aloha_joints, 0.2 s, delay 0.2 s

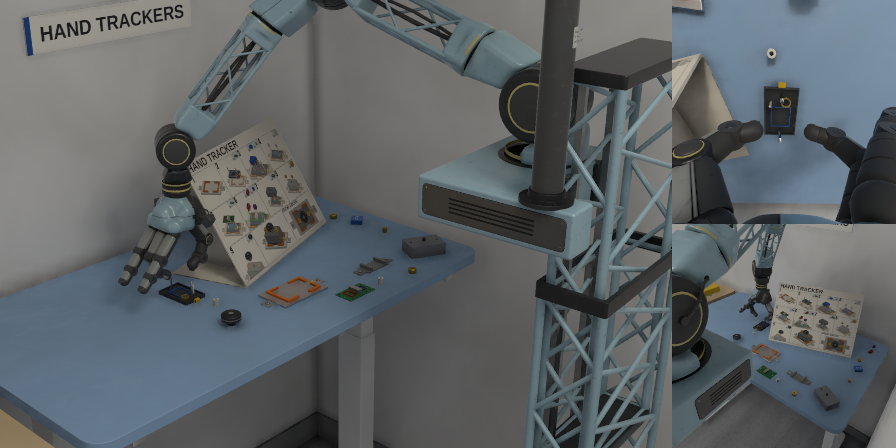R joints -6 64 29 88 -40 38 -38, 726 320 909, -1 4 -100, -1 100 4, 51, tips 0 -38 160, 30 123 158, 0 36 163, -30 123 158. Torso joints 693. Base. Camera -758 1565 1791, 60 -71 -38, -77 -64 0
[-0.097, 1.109, 0.501, 1.541, -0.696, 0.658, -0.664, 0.33, 0.000, -0.038, 0.160, 0.030, 0.123, 0.158, 0.000, 0.036, 0.163, -0.030, 0.123, 0.158, 0.693, 0.000, 0.000, 0.000]

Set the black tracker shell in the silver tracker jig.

[-0.098, 1.116, 0.499, 1.536, -0.697, 0.656, -0.666, 0.33, 0.000, -0.038, 0.161, 0.030, 0.125, 0.157, 0.000, 0.035, 0.163, -0.030, 0.125, 0.157, 0.693, 0.000, 0.000, 0.000]
